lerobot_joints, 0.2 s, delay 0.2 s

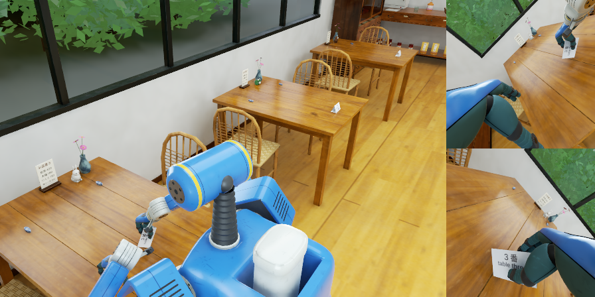R joints 61 56 -81 93 -143 52 -109, 637 -217 89, 0 -8 -100, 100 0 0, 25, tips 16 25 124, 21 63 125, 4 68 125. L joints 34 39 -42 140 24 -109 67, 431 95 224, 0 0 -100, -100 0 0, 96, tips 15 12 123, 21 -106 124, 4 -106 125. Torso joints 594. Base. Camera -374 587 1235, 52 -70 -49, -80 -59 0
{"right_j1.pos": 60.7, "right_j2.pos": 55.9, "right_j3.pos": -81.5, "right_j4.pos": 93.1, "right_j5.pos": -142.8, "right_j6.pos": 52.5, "right_j7.pos": -109.0, "right_grip.pos": 26, "right_thumb_x.pos": 15.6, "right_thumb_y.pos": 25.4, "right_thumb_z.pos": 124.4, "right_index_x.pos": 21.4, "right_index_y.pos": 62.6, "right_index_z.pos": 125.2, "right_middle_x.pos": 4.2, "right_middle_y.pos": 68.0, "right_middle_z.pos": 125.4, "left_j1.pos": 33.8, "left_j2.pos": 39.4, "left_j3.pos": -42.4, "left_j4.pos": 140.2, "left_j5.pos": 23.8, "left_j6.pos": -109.4, "left_j7.pos": 67.5, "left_grip.pos": 100, "left_thumb_x.pos": 15.2, "left_thumb_y.pos": 12.0, "left_thumb_z.pos": 123.1, "left_index_x.pos": 21.2, "left_index_y.pos": -105.7, "left_index_z.pos": 124.2, "left_middle_x.pos": 4.1, "left_middle_y.pos": -106.2, "left_middle_z.pos": 125.3, "t1.pos": 593.8, "forward.pos": 0.0, "left.pos": 0.0, "turn_left.pos": 0.0}

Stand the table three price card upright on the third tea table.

{"right_j1.pos": 52.6, "right_j2.pos": 65.1, "right_j3.pos": -77.2, "right_j4.pos": 98.7, "right_j5.pos": -138.2, "right_j6.pos": 34.5, "right_j7.pos": -105.8, "right_grip.pos": 11, "right_thumb_x.pos": 16.0, "right_thumb_y.pos": 36.7, "right_thumb_z.pos": 121.8, "right_index_x.pos": 21.0, "right_index_y.pos": 55.8, "right_index_z.pos": 123.2, "right_middle_x.pos": 4.2, "right_middle_y.pos": 64.3, "right_middle_z.pos": 124.4, "left_j1.pos": 33.8, "left_j2.pos": 39.4, "left_j3.pos": -42.4, "left_j4.pos": 140.2, "left_j5.pos": 23.8, "left_j6.pos": -109.4, "left_j7.pos": 67.5, "left_grip.pos": 100, "left_thumb_x.pos": 15.2, "left_thumb_y.pos": 12.0, "left_thumb_z.pos": 123.1, "left_index_x.pos": 21.2, "left_index_y.pos": -105.7, "left_index_z.pos": 124.2, "left_middle_x.pos": 4.1, "left_middle_y.pos": -106.2, "left_middle_z.pos": 125.3, "t1.pos": 593.8, "forward.pos": 0.0, "left.pos": 0.2, "turn_left.pos": 0.0}
